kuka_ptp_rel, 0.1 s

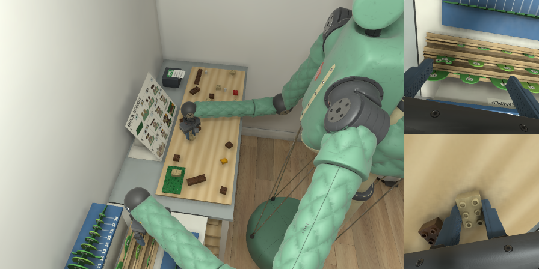R joints 12 12 -22 90 15 -96 60, 687 -162 791, 0 0 -100, 62 78 0, 31. L joints 31 65 -44 105 67 -86 32, 671 496 1028, 0 0 -100, 0 100 0, 110. Torso joints 945. Base. Camera 358 891 2112, 16 -62 -77, -97 -23 -1

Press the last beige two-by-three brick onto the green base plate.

R: PTP_REL {A1 0.26, A2 -0.15, A3 -0.21, A4 1.11, A5 0.01, A6 -1.36, A7 0.00}
R: GRIP(20.9)
